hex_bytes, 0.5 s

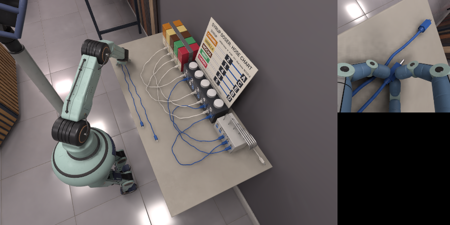R -364 1077 1078, -26 75 61, 64 -33 69, 12, tips 0 -15 131, 10 5 130, -13 10 133. Base. Camera 1086, 0 87 49, 100 1 0

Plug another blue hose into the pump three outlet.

8A385A72A800800800FFF8008008008008008007F480880A800800800
